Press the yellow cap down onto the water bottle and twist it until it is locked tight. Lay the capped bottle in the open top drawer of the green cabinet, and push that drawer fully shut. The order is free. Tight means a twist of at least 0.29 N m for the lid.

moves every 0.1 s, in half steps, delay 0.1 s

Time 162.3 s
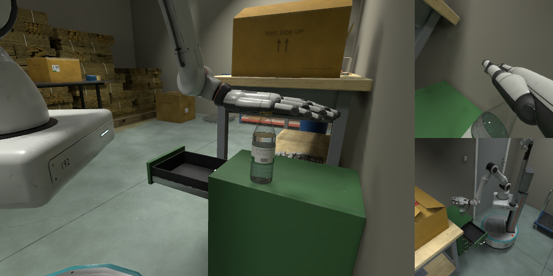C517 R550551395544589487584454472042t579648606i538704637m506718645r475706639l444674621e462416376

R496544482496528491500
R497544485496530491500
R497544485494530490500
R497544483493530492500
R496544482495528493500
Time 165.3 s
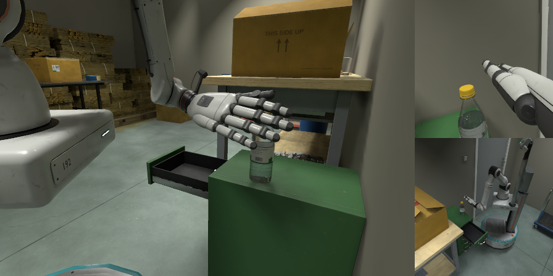C517 R534543393578562508535467412042t579648606i538704637m506718645r475706639l444674621e453419388

R473518495529504479500
R472522497530504477500
R471526496530504477500
R471530494528504476500
R471532494527504478500
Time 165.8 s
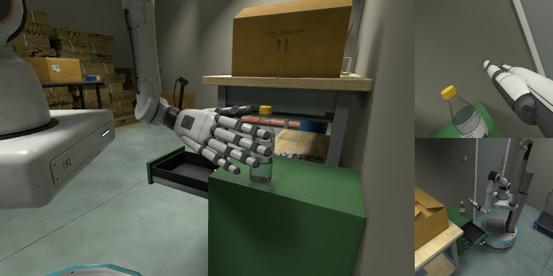C517 R527548393590540519526485405042t579648606i538704637m506718645r475706639l444674621e451429397

R474530494523502480500
R479522492519500485500
R488512494511500492500
hold
hold
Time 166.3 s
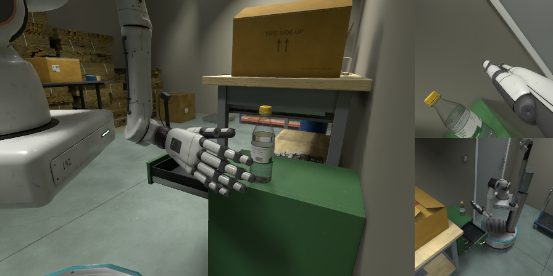C517 R521553392595520523523500403042t579648606i538704637m506718645r475706639l444674621e450442406

hold
hold
hold
R501500498
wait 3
Rt504497501i500498503m500499500
Rt524476514i498488513m500490509r500497503
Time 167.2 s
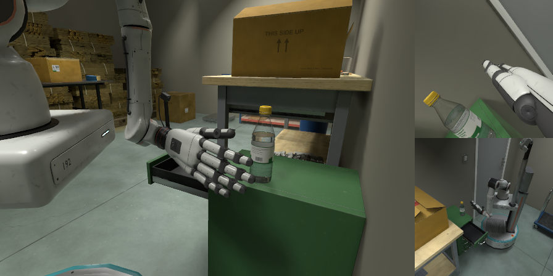C517 R521554392595521523523500403042t579648606i538704637m506718645r475706639l444674621e450442406

Rt530437540i495468529m500469523r503484515l502496506
Rt502398560i493457531m500448528r504474521l507488514
Rt443378556i495460524m500449520r506457526l513479520
Rt421406532m500466509r504470516l513478518
Rt437443506i499490505m500484503r503478509
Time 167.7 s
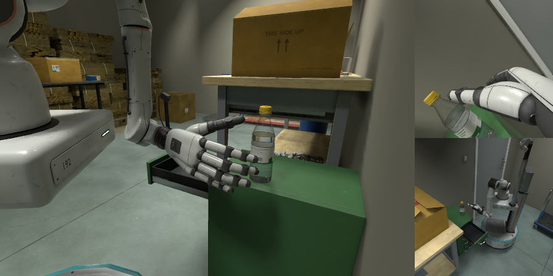C517 R521554392595521523523500403097t588543670i531659672m506665675r480676662l451662635e450442406

Rt471474496r501488504l504493505
Rt488489497
R508502502t495505500i500492501m499494500r500490501l502496503
R526506506t497511501i500488501m499489500r500487501l501492504
R542510510t499513501m500489500r500487500l500492504
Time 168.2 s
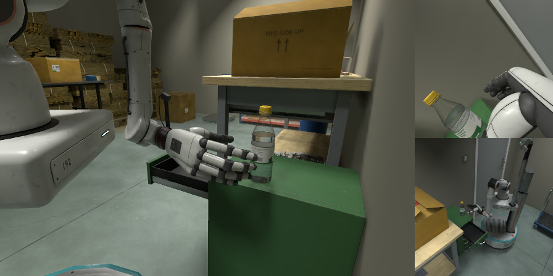C517 R522554392595521523523500403136t522487676i530645678m506648678r482649672l460646646e450442406

R555514515t500512500i500496498m500489500r500488500l500492504
R558516514t500511500i500494499m500489500r500488500l500492503
R552514513t500511500i500490500m500488500r500487500l500489503
R544510511t500511500i500488500m500488500r500488500
R532508507t500510500i500489500m500488500r500488500l500493501
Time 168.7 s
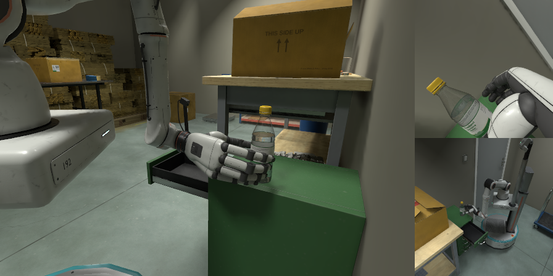C517 R536558396595520523523500403100t522507677i530629678m506628678r482627673l461628654e460447403

R522504505t500508500i500489500m500495500r500495500l500495500
Rt500502500i500496500m500495500r500496500l500496500
R501500498t500502500i500496500m500496500r500498500l500497500
Rt500502500i500499500m500498500
Rt499500500i500498500m500498500
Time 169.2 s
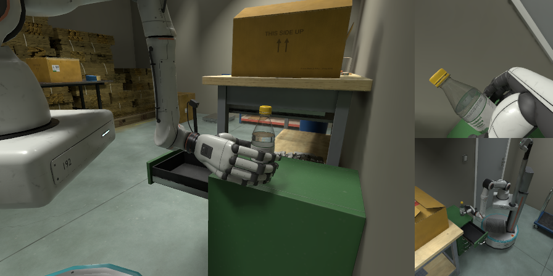C517 R541559397595521523523500403075t522518677i530615678m506615678r482615673l461618655e463448402

Rt500504500i500495500m500495500r500495500l500496500
hold
Rt500504500i500495500m500494500r500495500l500496500
Rt500504500i500494500m500494500r500495500l500496500
Rt500504500m500494500r500495500l500496500
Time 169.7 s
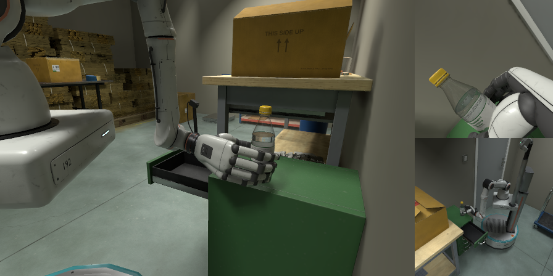C517 R541559397595521523523500403065t521522677i530609678m506609678r482610673l461613655e463448402

Rt500504500i500494500m500494500r500495500l500496500
Rt500505500i500494500m500499500r500495500l500496500
Rt500505500i500494500r500495500l500496500
Rt500500499i500494500r500501500l500496500
Rt500505499i500497499m500497499r500499500l500493500
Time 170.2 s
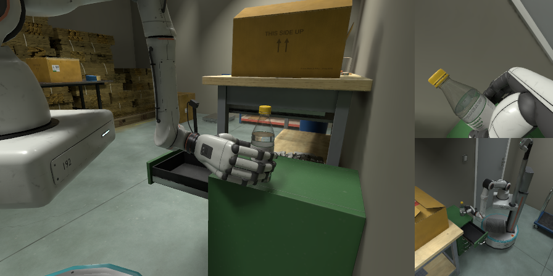C517 R541559397595521523523500403055t521526677i530600678m506605678r482604673l461606655e463448402

Rt501514498i500495499m500495499r500498499l500493500
Rt501521497i500491498m500494499
Rt501521496i500490498m500495499r500497499
Rt501520496i500489497m500493498l500499500
Ri500488497l500498500
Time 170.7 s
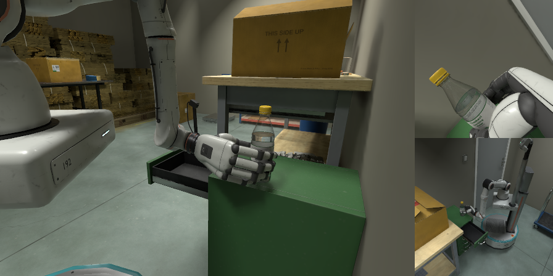C517 R541559397595521523523500403049t522531676i530599678m506602678r482603672l461599655e463448402

hold
hold
R500480500
R499462506499498502500
R504460527493488510500
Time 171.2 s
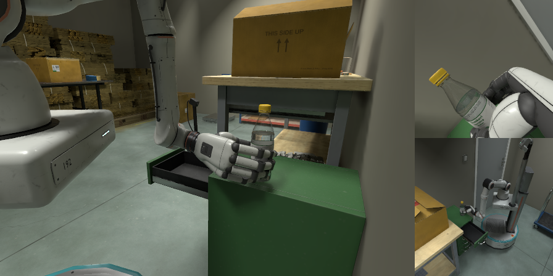C517 R541557397595521523523500403046t521532676i530598677m505601677r482602672l461598655e463447402

R508470547486480518500
R509480558484476519500
R504490563482472518500
R500494561480472517500
R496494556480472517500
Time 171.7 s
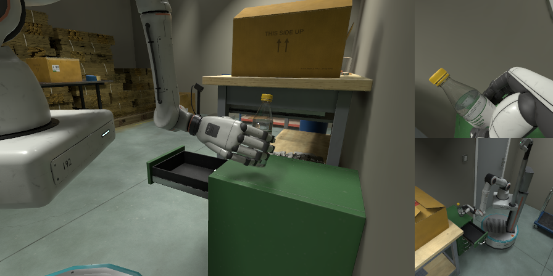C517 R542553412584539537543492410046t521532676i530598677m505601677r482602672l461598655e459435397

R493492557478470516500
R491490554479470514500
R487490552480470512500
R485488551478468511500
R484488548479468510500
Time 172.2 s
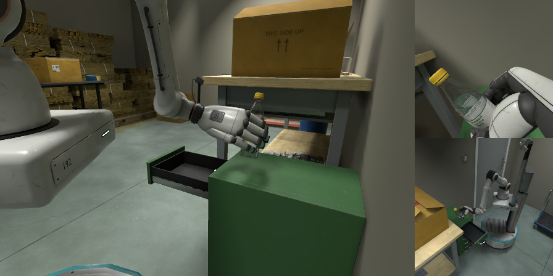C517 R539553428566558547567483427046t521532676i530598677m505601677r482602672l461598655e456428393

R482486545480470508500
R479488541478470507500
R477486540477468506500
R476486539478468504500
R473486536480468503500
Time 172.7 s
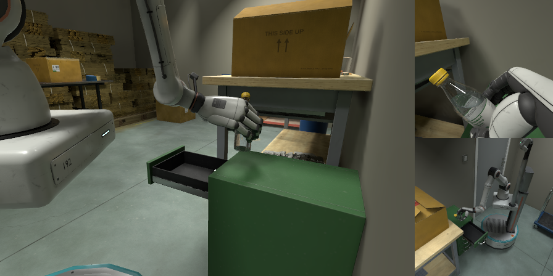C517 R533552441548572550585475454046t521531676i530598677m505601677r482602672l461598655e453421389

R473490531479468503500
R472492528477468502500
R472494524479470503500
R470496523479470501500
R470498519478470500500
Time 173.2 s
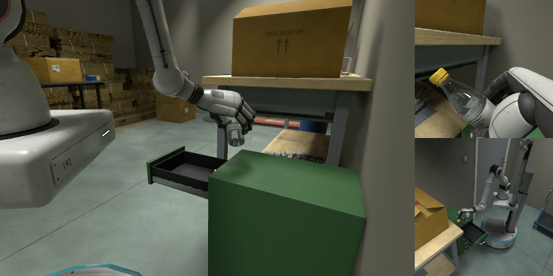C517 R525552449532583545595471486046t521531676i530598677m505601677r482602672l461598655e451416385

R469500518478470500500
R470504514478468500500
R470508511479470498500
R470510507479470498500
R468512506477470497500
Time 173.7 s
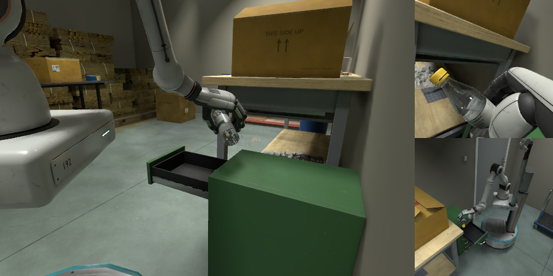C517 R517555453523592533593470519046t522531676i530598677m505601677r482602672l461598655e449413383

R470514502476470499500
R470518501478470500500
R471520496479470498500
R470524494477470497500
R470526494477470497500
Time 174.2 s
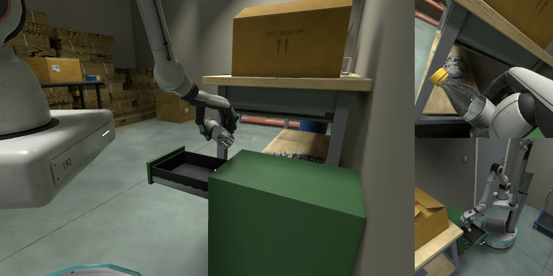C517 R508561453517597517583476551046t522531676i530598677m505601677r482602672l461597655e449413382

R471530492478470500500
R472532488478472500500
R471534485479472498500
R471536483479470498500
R472538481478470500500
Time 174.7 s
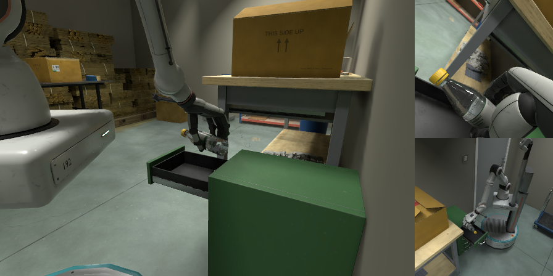C517 R500571449517599500564489576046t522531676i530598677m506601677r482602672l461597655e450415385

R478532482481476502500
R483524485486482502500
R491510491493490501500
R495500497
R498496499
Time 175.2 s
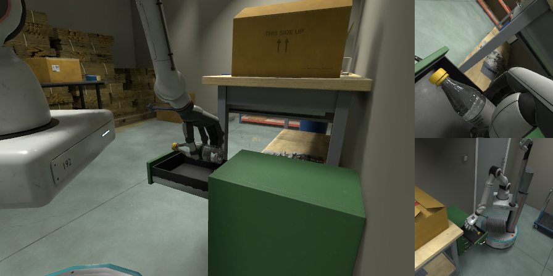C517 R496578445518598489550500587046t522532676i530598677m506600677r482602672l461597655e452418387

R499496497502500501500
hold
hold
hold
hold
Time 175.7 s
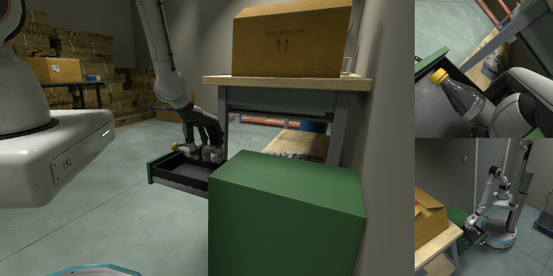C517 R496578445518598490550500587046t522532676i530598677m506600677r482602672l461597655e452418387

R500512500
R500532500
R501550498
R503554499
R503554499
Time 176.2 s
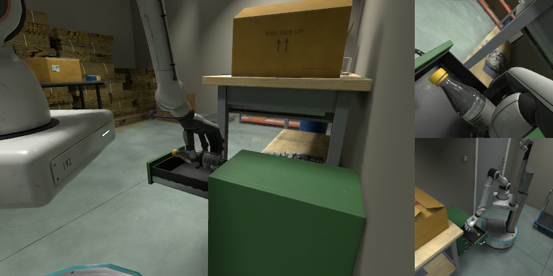C517 R496587445518598489550500587046t522532676i530598677m506600677r482602672l461597655e454423391

R501550498
R499538497
R499524497
R498516499
R500512500
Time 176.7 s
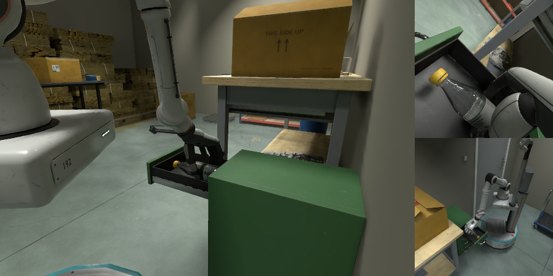C517 R497598445518598490550500587046t522532676i530598677m506600677r482602672l461597655e458434397

R498506499
hold
hold
R499500497t500513498i499493499
Rt500504500i500497500m500498500
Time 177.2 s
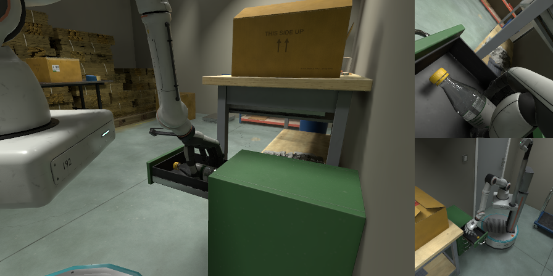C517 R497600445518598490550500587046t522532676i530597677m506600677r482602672l461597655e459436398

R501500498t500499500i500501500m500501500r500501500l500501500
Rm500501500r500502500l500502500
Rt500500499i500502500m500502500r500503500l500503500
Rt500500499i500502500m500502500r500503500l500503500
Rt500496500i500507500m500506500r500505500l500507500
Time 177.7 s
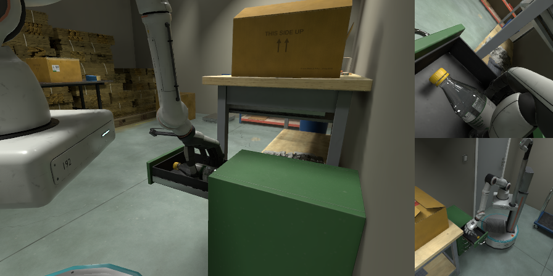C517 R497600445518598490550500587053t522528676i530600678m505603678r482604672l461600655e459436398

Rt500489501i500514500m500513500r500510500l500517500
Rt500483501i500516500m500515500r500514500l501518500
Rt500489500m500510500r500510501
R498498499t500497500l500507499
Rr500501500
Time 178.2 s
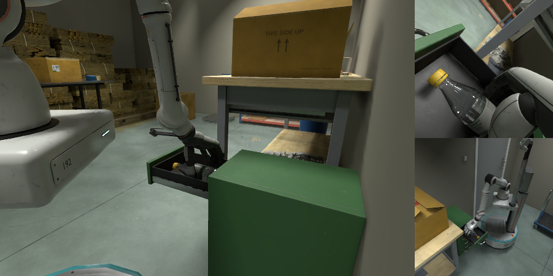C517 R497600445518598490550500587085t522512677i530618678m505619678r482619673l462620655e459436398

hold
hold
hold
R493482496
R485462495501502503500
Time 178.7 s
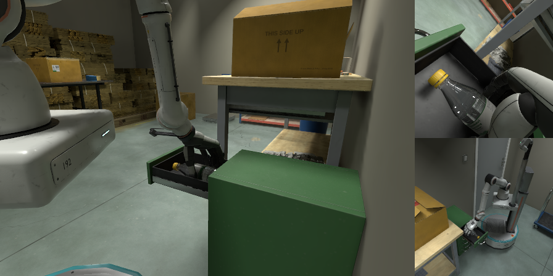C517 R496600445518598490550500587084t522514677i530618678m505619678r482620672l461623655e459436398

R476444494502502505500
R470434494501502507500
R459432497501500507500
R444434505500496504500
R425450516502490501500
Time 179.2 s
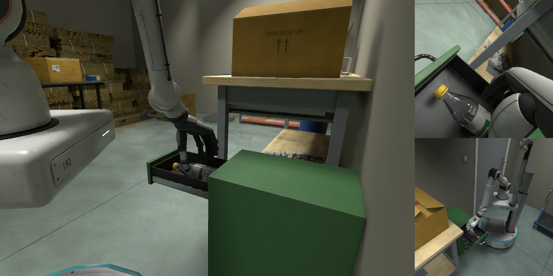C517 R488584444513599491551501586084t522514677i530618678m505619678r482620672l461623655e452423391

R408466527501484498500
R399482536502482496500
R395488543503480495500
R391492541502478492500
R393492542504478493500
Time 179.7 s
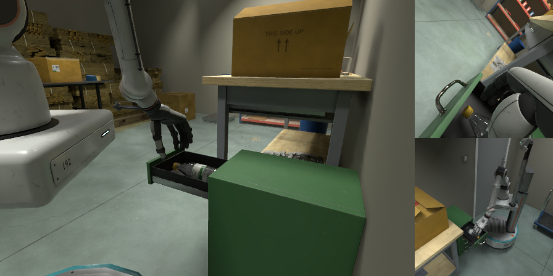C517 R463577454519598495537497593084t522514677i530618678m505619678r482620672l461623655e436416391

R393496542504478493500
R396502541503480495500
R408520536501486494500
R421540527499492493500
R438558520496500494500
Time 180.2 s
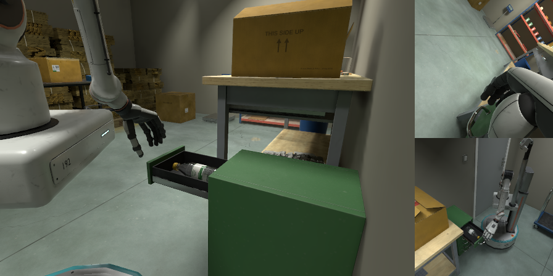C517 R437580465527596500521494598084t522514677i530618678m505619678r482620672l461623655e419419397

R458568512494506495500
R471572508494510495500
R478574504496512495500
R479572503496512495500
R480570503496510494500
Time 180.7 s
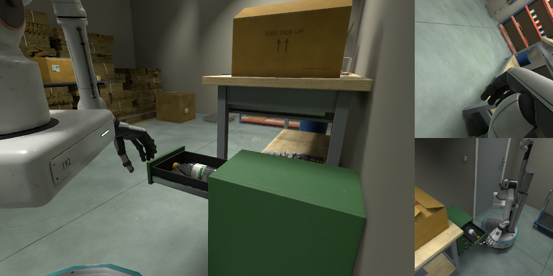C517 R427599467533594492529498596084t522514677i530618678m505619678r482620672l461623655e407436409

R483556503496508494500
R488538501497506496500
R495516502
hold
hold
